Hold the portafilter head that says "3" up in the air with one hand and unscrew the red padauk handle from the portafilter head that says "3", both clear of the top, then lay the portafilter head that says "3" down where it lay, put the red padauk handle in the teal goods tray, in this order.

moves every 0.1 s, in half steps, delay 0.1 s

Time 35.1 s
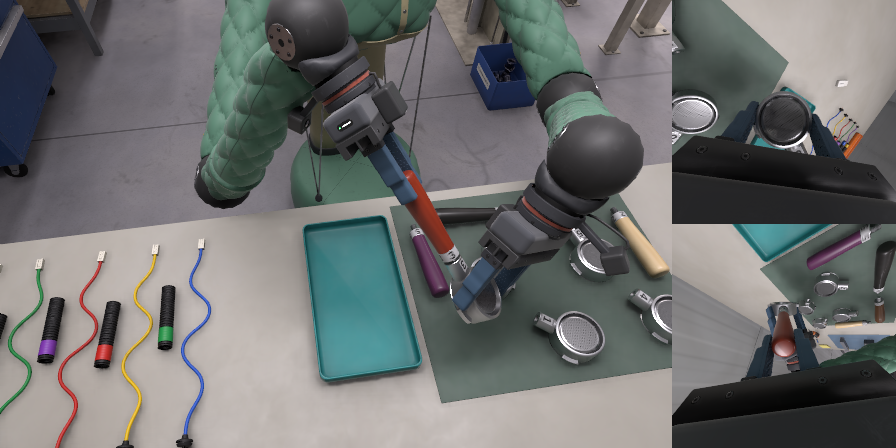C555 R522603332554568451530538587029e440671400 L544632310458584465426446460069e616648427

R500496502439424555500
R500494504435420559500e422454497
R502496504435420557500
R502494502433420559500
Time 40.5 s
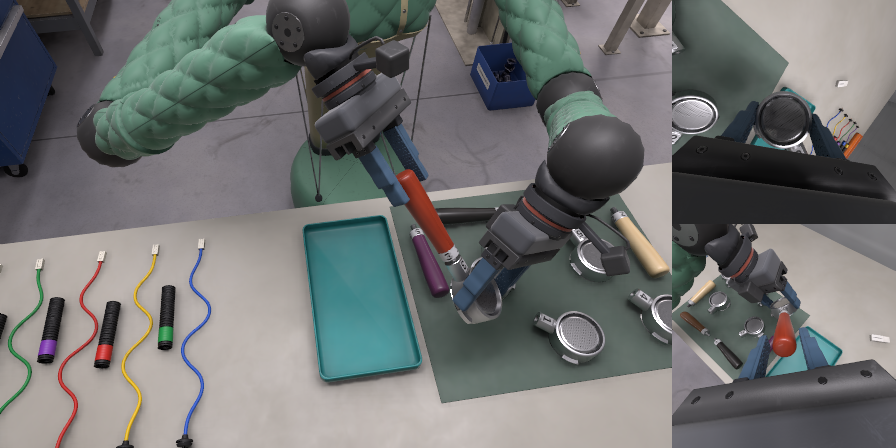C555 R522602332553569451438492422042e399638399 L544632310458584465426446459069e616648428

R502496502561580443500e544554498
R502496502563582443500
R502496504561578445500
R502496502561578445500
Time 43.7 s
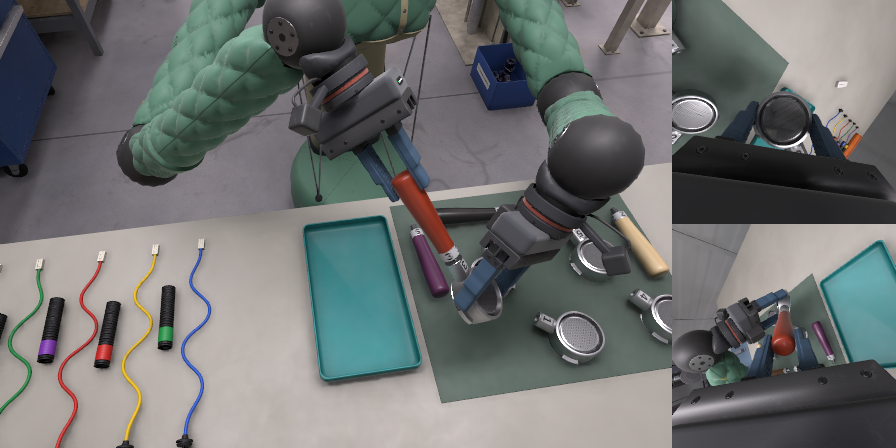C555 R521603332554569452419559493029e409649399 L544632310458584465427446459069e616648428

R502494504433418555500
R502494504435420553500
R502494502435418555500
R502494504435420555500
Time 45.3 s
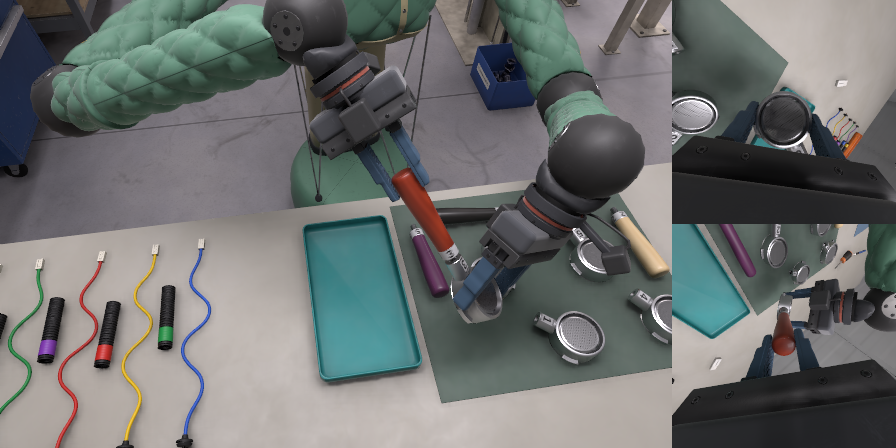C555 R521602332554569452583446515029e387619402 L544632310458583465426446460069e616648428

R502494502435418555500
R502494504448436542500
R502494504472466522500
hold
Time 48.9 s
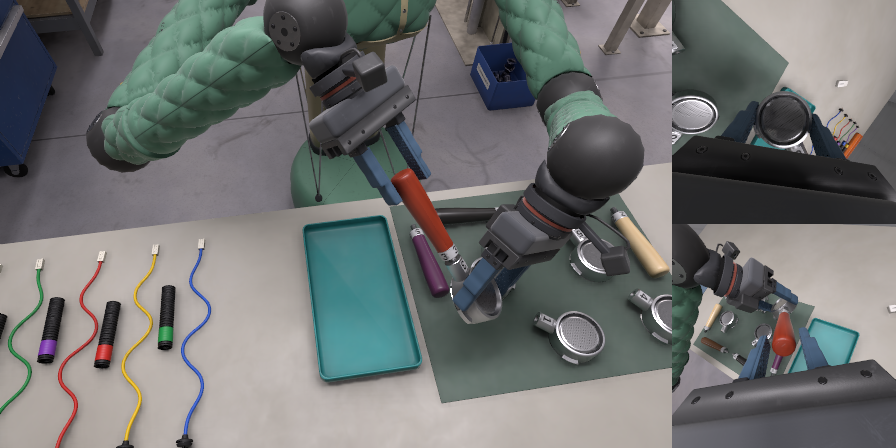C555 R521602332553569451423515438042e401640399 L544632310458584465426446459069e616648428

R504496502561580443500
R502496502561580445500
R502496502561580445500e558556497
R502498504563582443500
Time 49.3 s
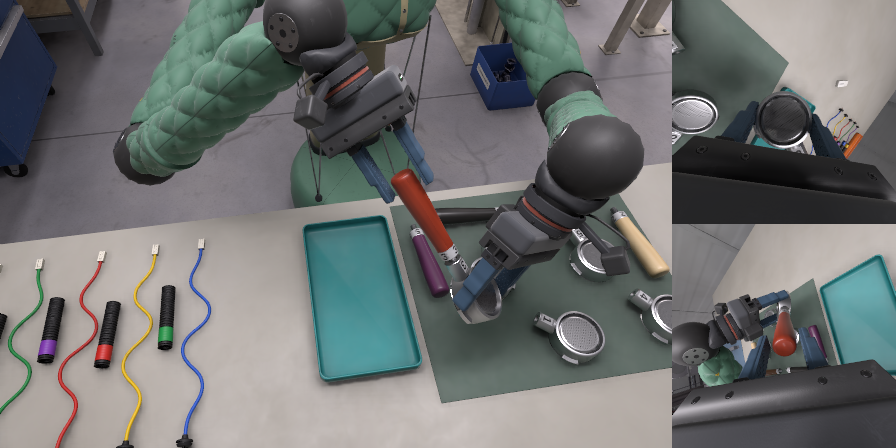C555 R521602332554569451422563503042e409649399 L544632310458584465426446459069e616648428

R504498502563580443500
R502496502563580443500
R502496502561578445500
R502496504563582443500e586556505
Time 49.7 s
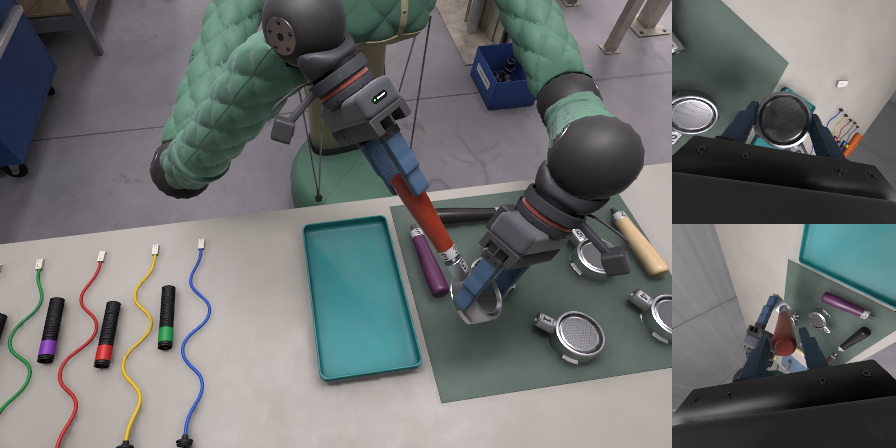C555 R521602332554569452463571560042e422660398 L544632310458584465426446459069e616648427

R504496504563580443500
R504498502550562456500
R502498502526534478500
hold
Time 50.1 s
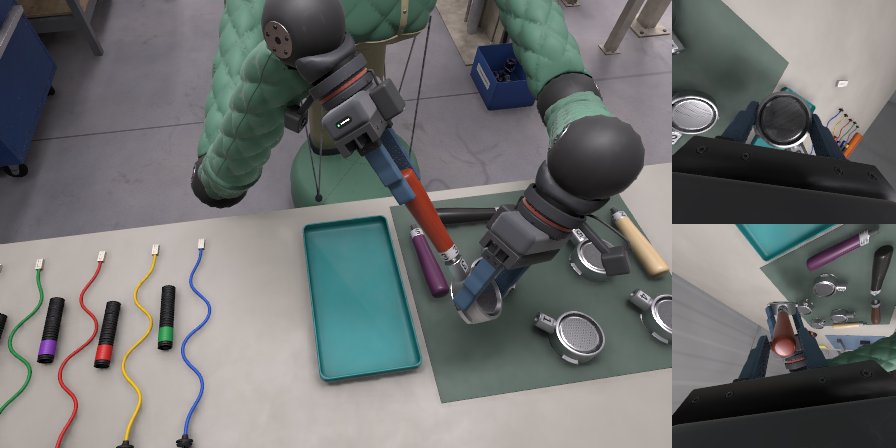C555 R521603332555569452531537588042e439670399 L544632310458584465426446460069e616648427

hold
hold
hold
hold
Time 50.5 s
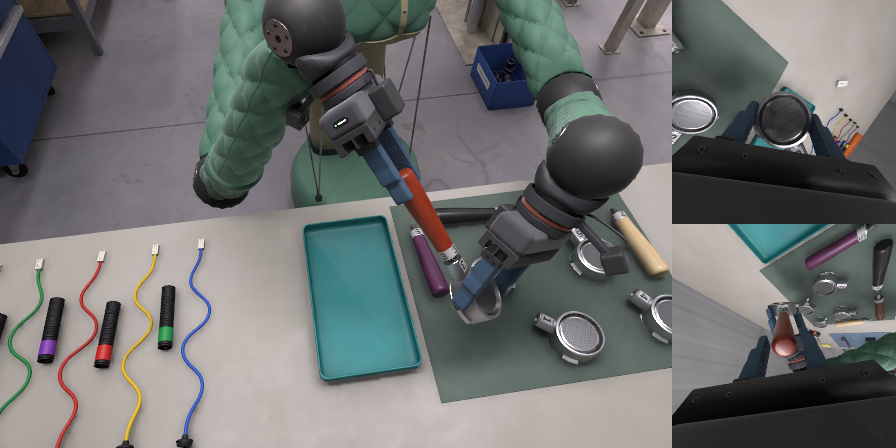C555 R521602332554569451532536587042e440670399 L544632310458584465426446460069e616648427

R504496502
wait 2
R502496502
hold
R502496502500500500460
R502496502500500500460
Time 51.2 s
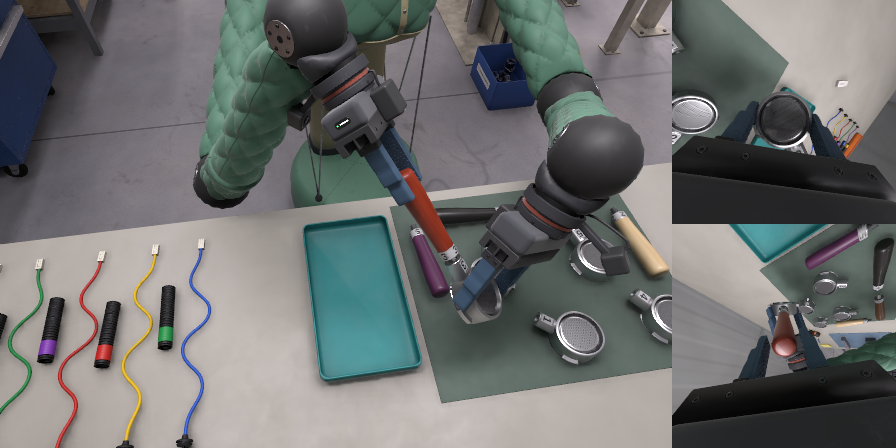C555 R521602332554569451532537587042e440670399 L544632310458584465426446459069e616648427

R502496504500500500460
R502496504500500500469
R502496504496494504500
R502494504474468522500
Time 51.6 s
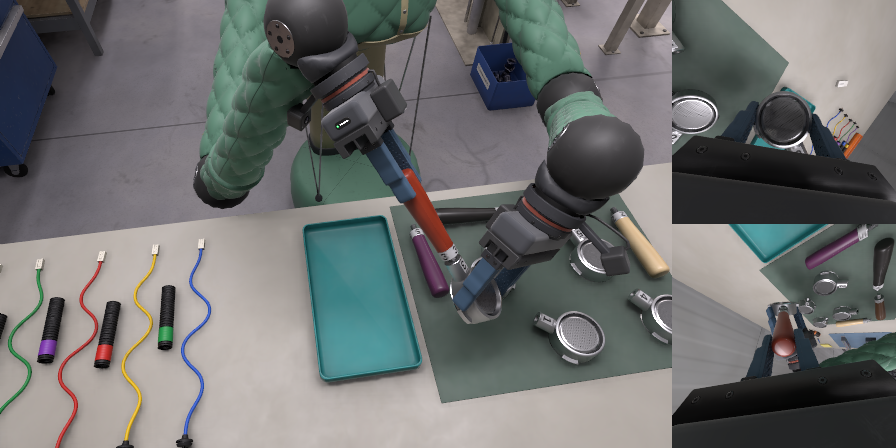C555 R521603332554569451532536587029e440670399 L544632310458584465426446459069e616648427

R502494504452438542500
R500496504441424553500
R500496504437422557500
R500496502435420559500e432454498
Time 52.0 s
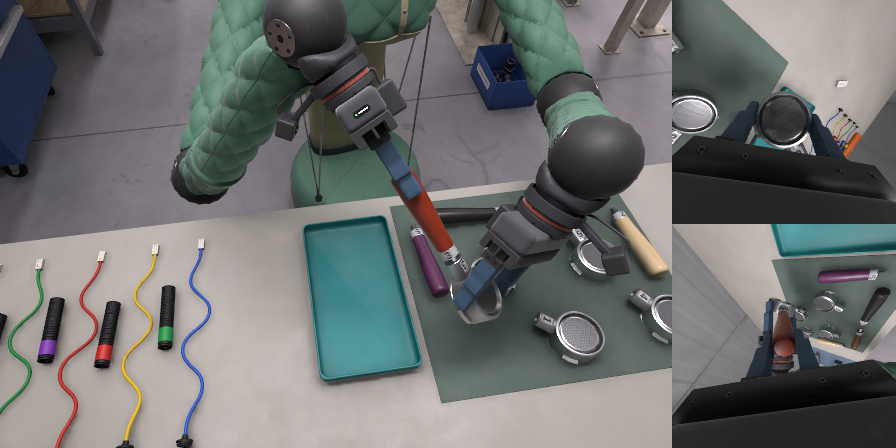C555 R522602332555569452490562578029e428664399 L544632310458584465427446459069e616648427

R500494502435420557500
R502496502435420557500
R500494502435420557500
R500494504435420557500
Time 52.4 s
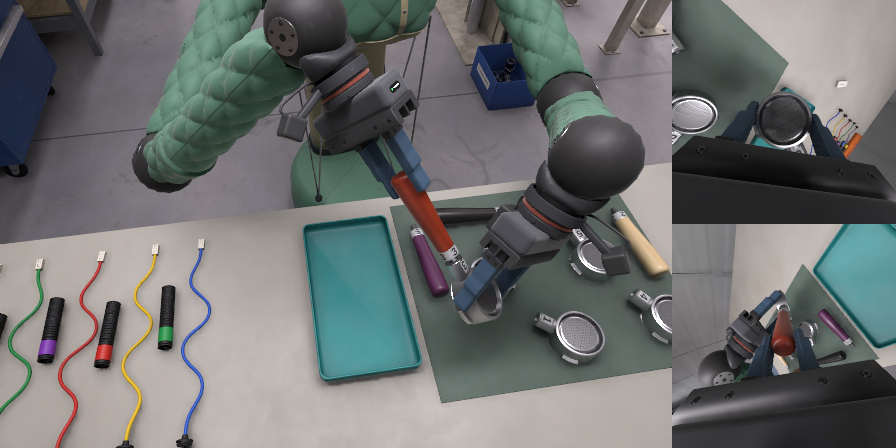C555 R522603332554569452431569521029e414653398 L544632310458584465427446459069e616648427

R502494504435420555500
R502494502433420557500
R502494502433418557500
R502494502437420555500
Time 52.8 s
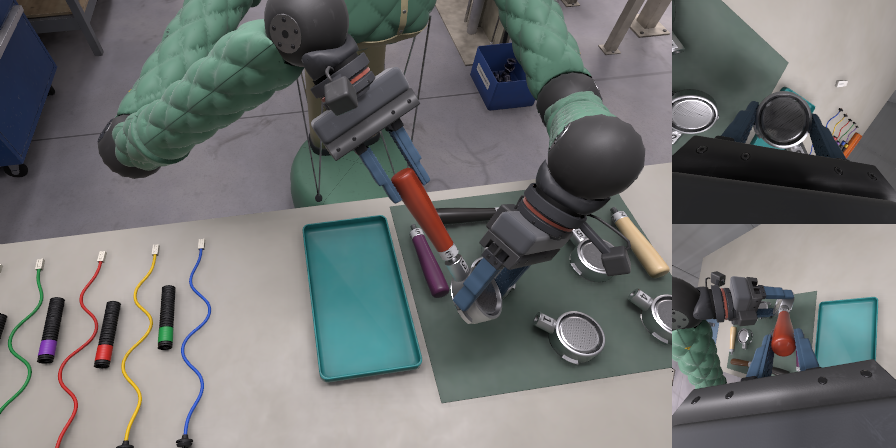C555 R521602332553570452418529451029e404643398 L544632310458584465427446459069e616648427

R502494504437420555500
R502494504435418555500e480474504
R502494504435418555500
R502494504435418557500
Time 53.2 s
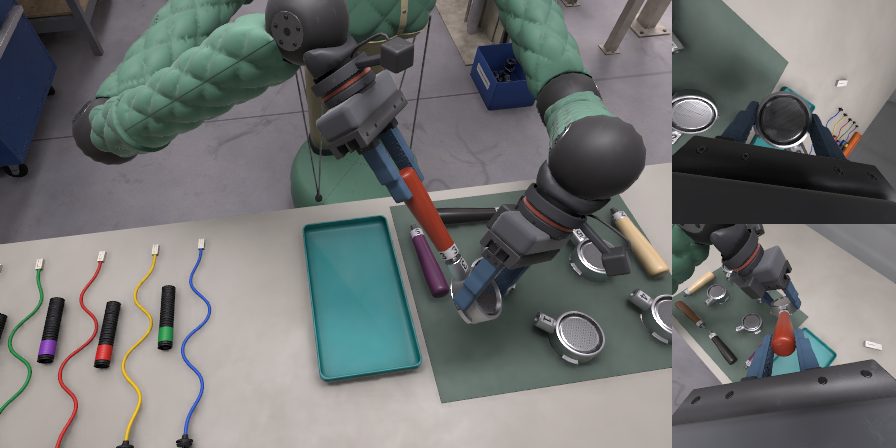C555 R521602332553570451451478416029e397634399 L544632310457584465427446459069e616648427

R502494504437420555500
R502494502437420555500
R502494502437418557500
R502494504435418557500
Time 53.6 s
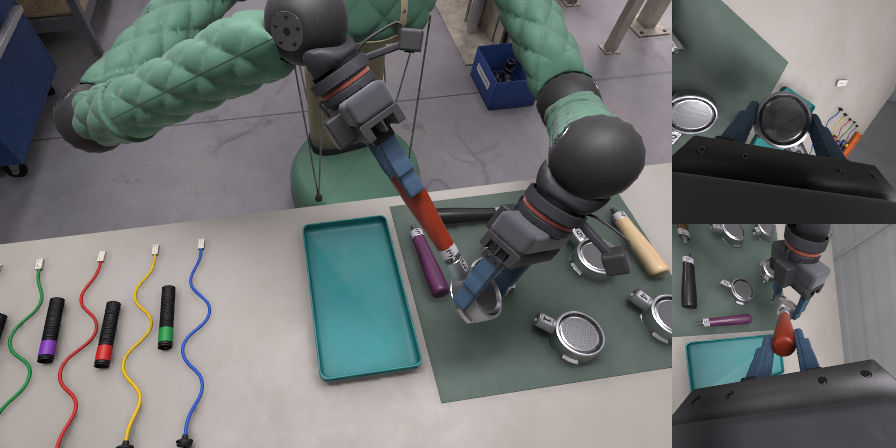C555 R521602332553569451528431433029e392627400 L544632310457583465426446460069e616648428

R502496504435420555500
R502494504435420555500
R502494504437420555500
R502494504435420555500
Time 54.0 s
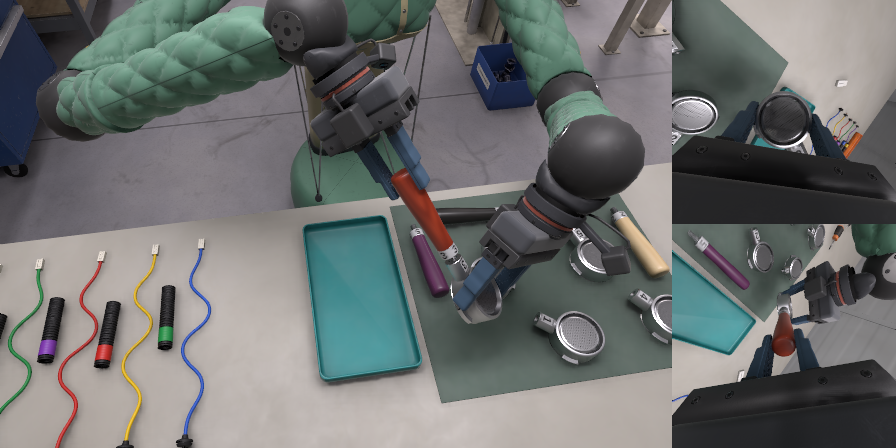C555 R521602332554569452578437497029e389621401 L544632310458584465426446460069e616648428

R502494504435418555500
R502494504437418555500
R502494504439424551500
R502494504461450533500
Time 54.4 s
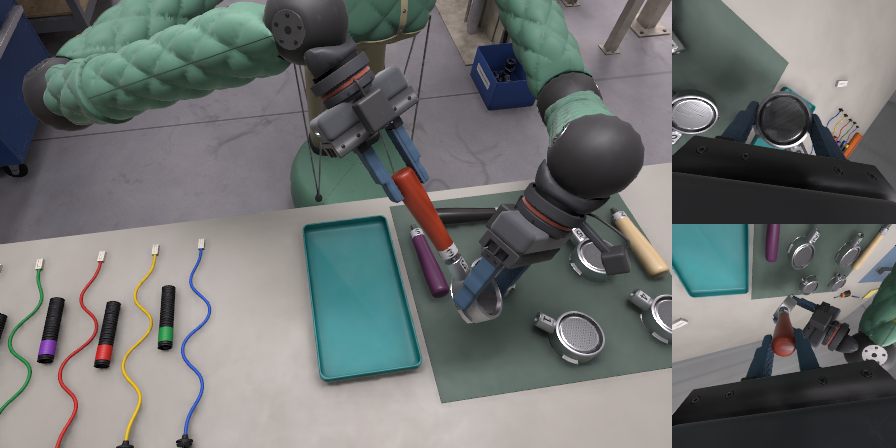C555 R521602332553569451577485563029e386616402 L544632310458584465426446460069e616648428

hold
hold
R504494504498498498500
hold
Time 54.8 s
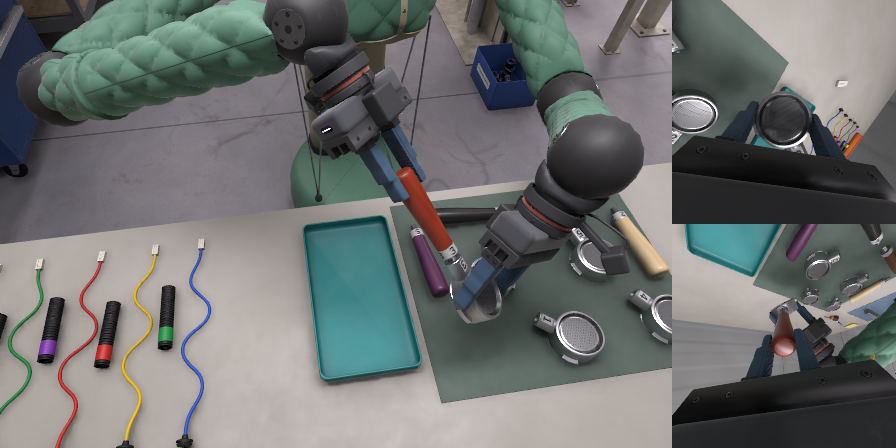C555 R521602332553569451562508578029e385614402 L544632310458584465426446459069e616648428

hold
hold
R502496504
R502496504500500498513
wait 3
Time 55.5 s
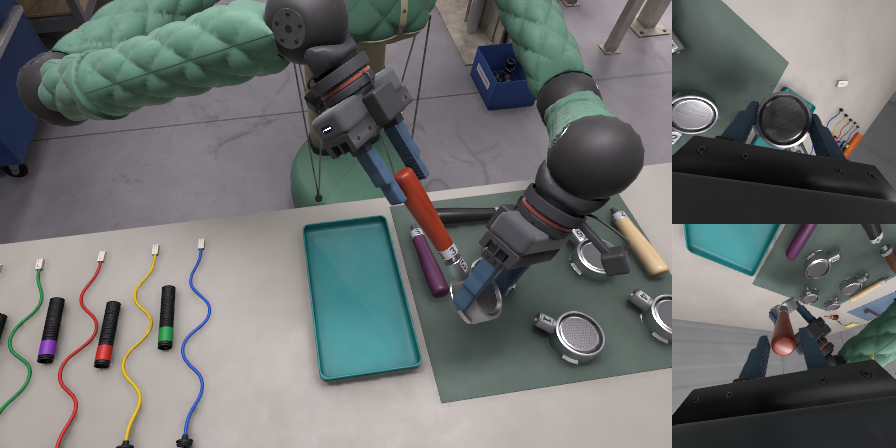C555 R521602332553569451562508578042e385614402 L544632310458584465426446459069e616648428

R502496502513516487500
R502496502537546465500
R502496502554570450500
R502498502561580443500
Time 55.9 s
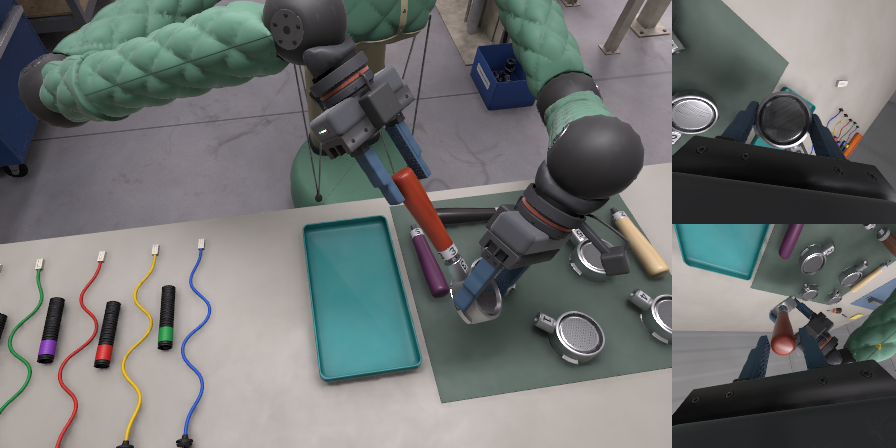C555 R521602332554568451572492569042e386615402 L544632310458584465426446459069e616648428

R502496502561582443500
R500498504563580443500
R500494504563580443500
R502498504563582443500
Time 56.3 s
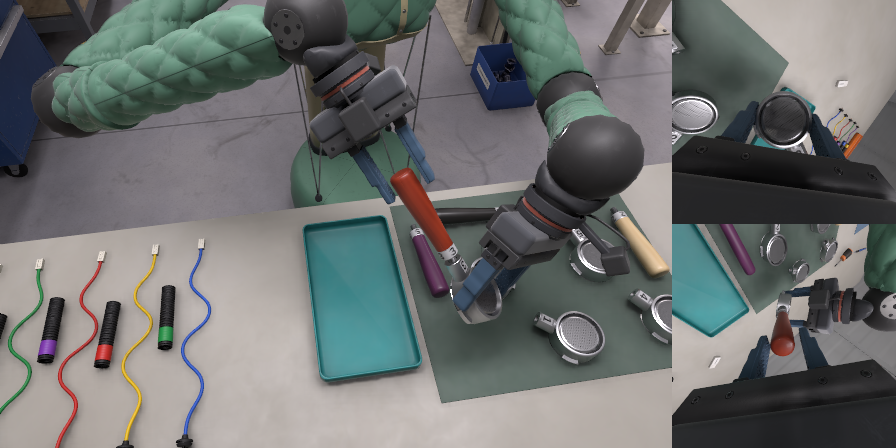C555 R521602332554568451581441507042e388621401 L544632310458584465426446459069e616648428

R502496502561582443500
R502498502561580443500
R502496502561580443500
R502498504561580443500
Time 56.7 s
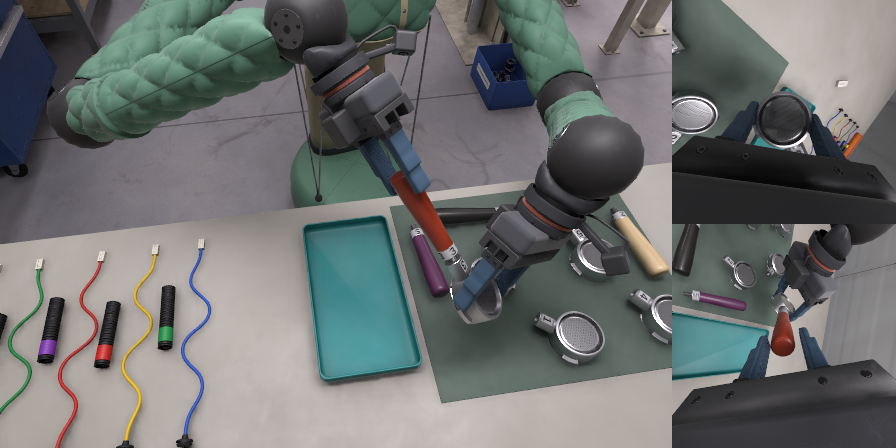C555 R521602332553569450543428446042e392627401 L544632310458584465426446459069e616648428

R500496504563582443500
R502498504563582443500
R502496502563582441500
R502498502561580443500
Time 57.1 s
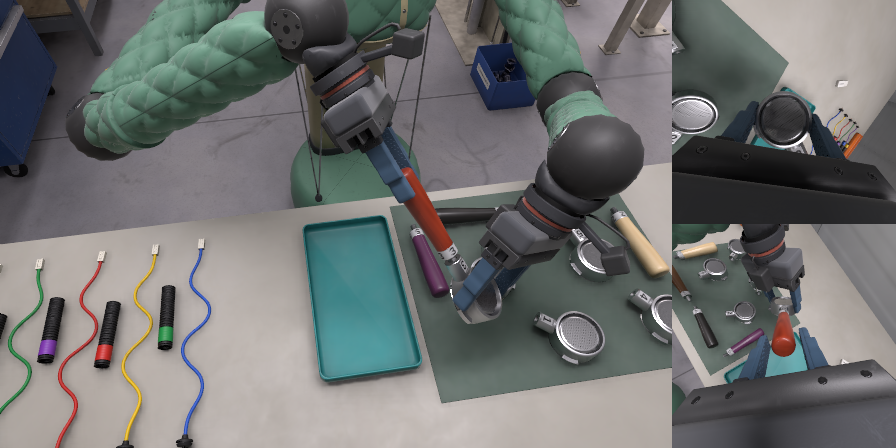C555 R521602332553569451467463413042e396634399 L544632310458584465426446459069e616648428

R502496502561580445500
R502496504563580445500e547552494
R502496504563582443500
R502498502561580443500
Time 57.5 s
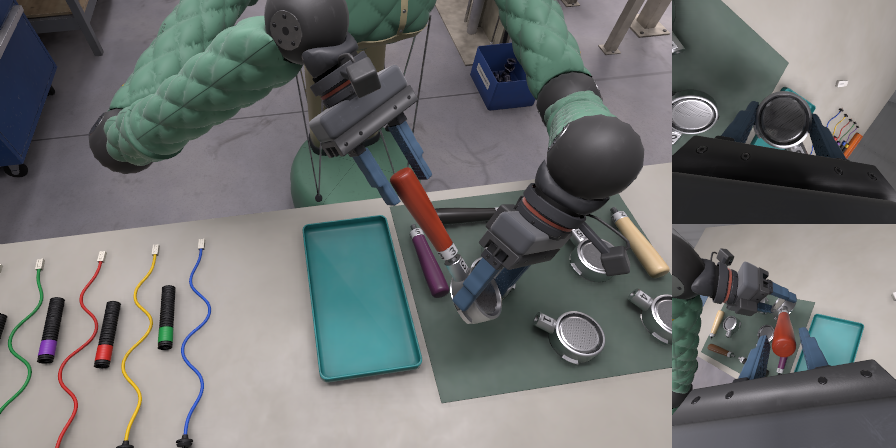C555 R521602332553570451420522444042e403642399 L544632310458584465426446459069e616648428

R502496502561582443500
R502496504563582443500
R504498504561578445500
R502496502561580443500
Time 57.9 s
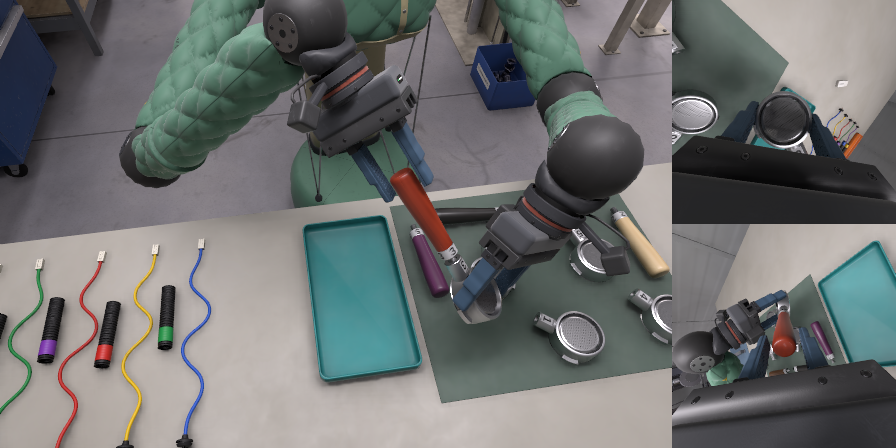C555 R521602332553569452422562503042e413652398 L544632310458584465426446459069e616648427

R502496502561580443500e570558504
R502496502563582443500
R504498502563580443500
R502496504563580443500
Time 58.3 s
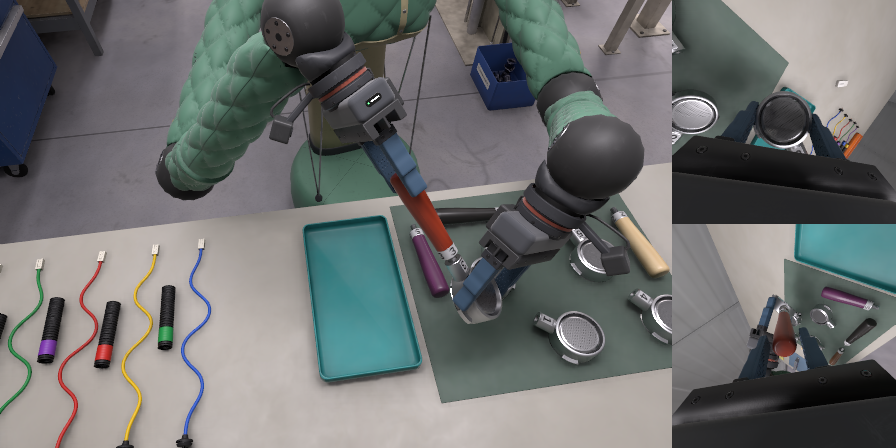C555 R521602332554569452481566572042e426663399 L544632310458584465426446459069e616648427

R502496504550562456500e576542506
R502496504524532478500
R502496502506510495500
hold
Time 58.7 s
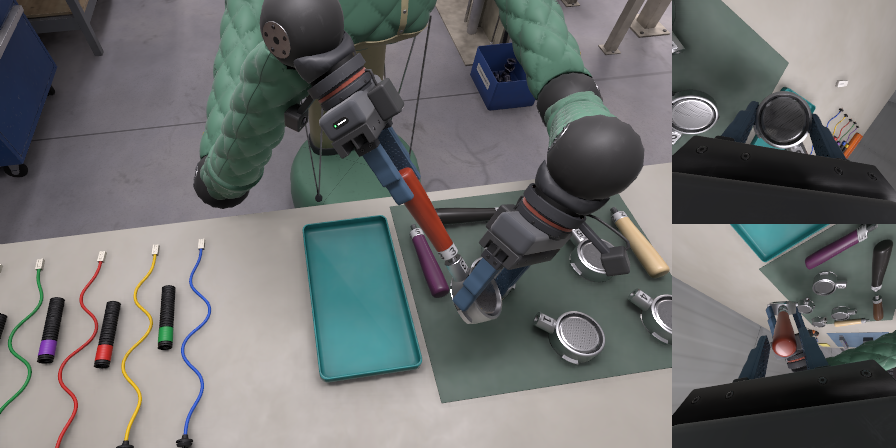C555 R521602332555568452532536588042e440671400 L544632310458584465426446460069e616648427

hold
R502496504500500500460
R502496504500500500460
R502496502500500500460
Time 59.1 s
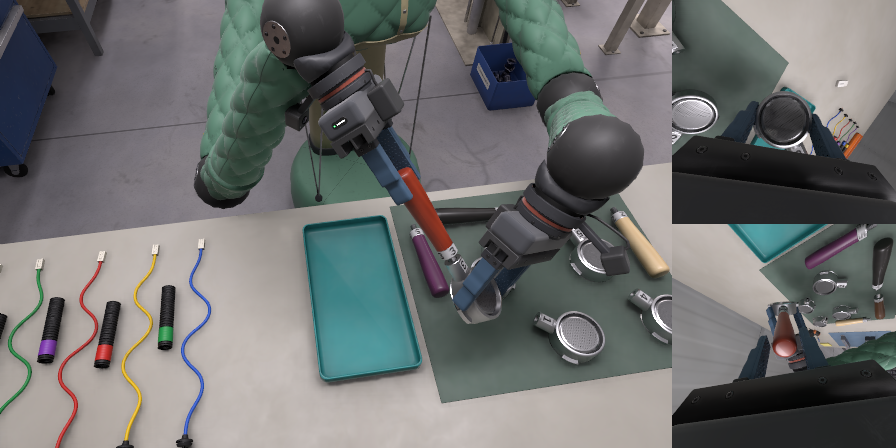C555 R521602332555568452533536587042e440671400 L544632310458584465426446459069e616648427

R502496502500500500467
hold
hold
R502496504485482513500
R502496504461452535500
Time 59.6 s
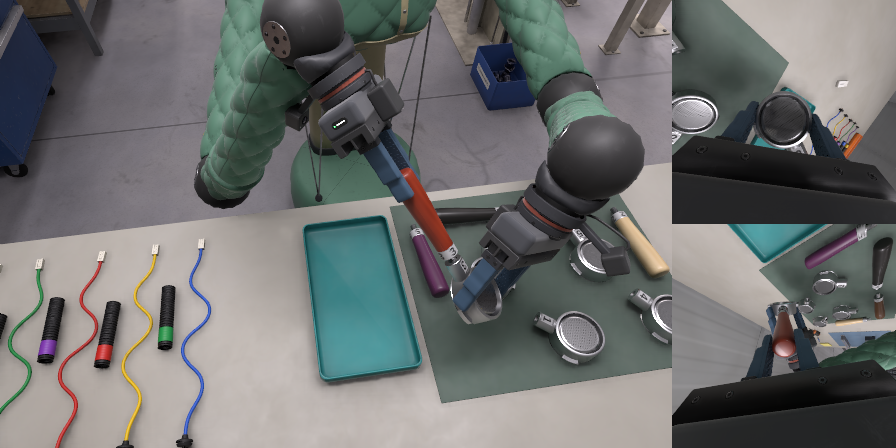C555 R521602332555568452533536588029e440671400 L544632310458584465426446459069e616648427

R502496504443430551500
R500496502437422555500
R502496502435420557500
R502496502435422557500e436456501
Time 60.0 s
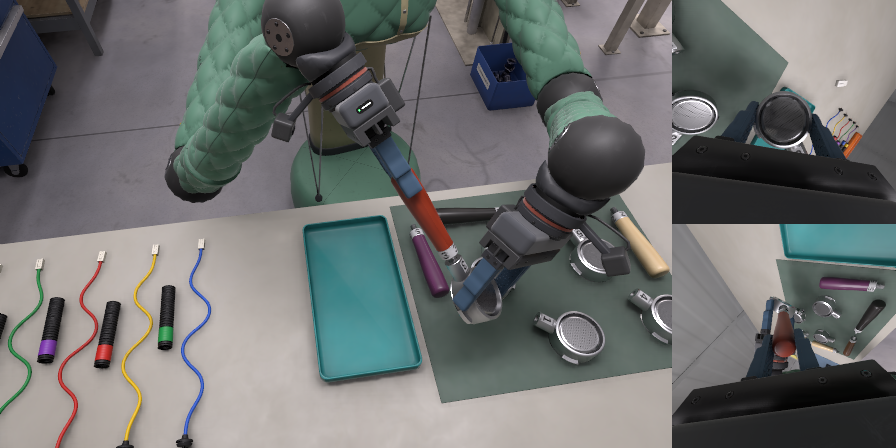C555 R521602332555569452489563577029e426663399 L544632310458583465426446460069e616648428

R502494502433422557500
R502496502435422557500
R500494502433420557500
R502496502435420557500
